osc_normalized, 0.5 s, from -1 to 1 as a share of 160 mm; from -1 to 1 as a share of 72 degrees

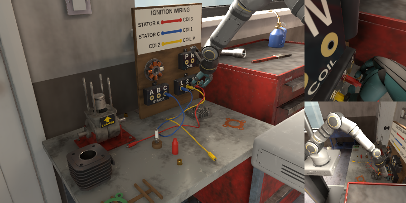R 611 -81 85, 54 34 -77, 1 -92 -40, 10, tips 14 23 90, 14 56 91, 6 36 58. Base. Camera -74 629 440, 75 -53 -39, -59 -81 -5

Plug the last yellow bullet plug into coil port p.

[-0.138, -0.047, 0.121, -0.006, -0.005, 0.021, 0.74, 0.000, 0.000, 0.000, 0.000, 0.000, 0.000, 0.000, 0.001, 0.008, 0.000, 0.000, 0.000]
